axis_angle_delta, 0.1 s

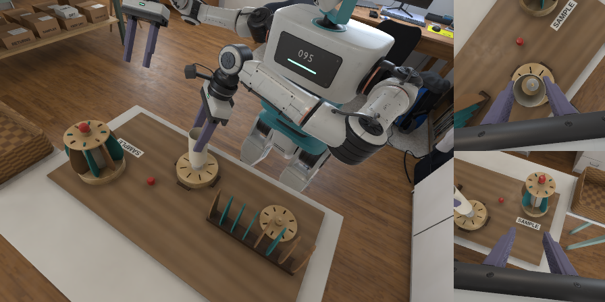R 481 -374 282, 52 26 -81, 44 -90 0, 56. L 485 -82 170, 28 -16 -95, -52 -85 -1, 56. Base. Camera 792 270 656, -53 -41 -75, -70 70 11

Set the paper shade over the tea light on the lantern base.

right position: 0.0 0.0 0.0
left position: -0.2 -0.1 -2.9; rotation: -0.31 0.94 -0.12 0.3; gripper: 5.4
base: 0.0 0.0 0.0
